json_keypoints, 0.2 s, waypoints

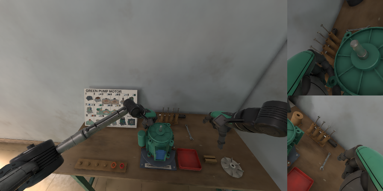R 400 -238 318, 1 -1 -100, 99 13 0, 71, tips 15 -12 123, 15 105 124, 6 44 76, -10 40 66, -21 39 59. L 508 19 195, 1 -1 -100, -73 69 -1, 7, tips 18 -32 106, 18 -62 108, 7 -45 63, -10 -43 56, -22 -42 51. Base. Camera 98 10 691, 82 9 -57, 11 -99 0
{"right": {"points": [399.0, -236.9, 438.2, 354.4, -244.0, 318.0, 445.1, -232.1, 318.4], "thumb": [14.6, -11.8, 122.9], "index": [14.9, 105.3, 123.8], "middle": [6.1, 44.1, 75.8], "ring": [-9.6, 40.1, 66.1], "little": [-21.0, 39.1, 59.4]}, "left": {"points": [506.9, 19.5, 315.5, 498.1, 28.0, 195.3, 517.4, 9.8, 195.6], "thumb": [17.6, -31.8, 105.9], "index": [17.8, -61.7, 108.0], "middle": [6.7, -44.9, 62.8], "ring": [-10.0, -43.3, 55.8], "little": [-21.8, -41.8, 51.0]}, "base": [0.0, 0.0, 0.000]}

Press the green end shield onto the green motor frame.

{"right": {"points": [399.0, -234.9, 436.9, 358.0, -239.7, 316.7, 441.1, -230.3, 317.1], "thumb": [14.7, -2.8, 123.9], "index": [14.9, 101.3, 124.8], "middle": [6.6, 43.1, 74.9], "ring": [-9.6, 40.0, 65.4], "little": [-20.8, 39.1, 59.4]}, "left": {"points": [506.9, 19.6, 315.0, 500.5, 25.7, 194.9, 515.1, 12.0, 195.1], "thumb": [17.6, -35.8, 103.9], "index": [18.8, -54.7, 105.0], "middle": [6.7, -44.1, 63.4], "ring": [-10.2, -43.6, 55.6], "little": [-21.5, -41.8, 51.0]}}
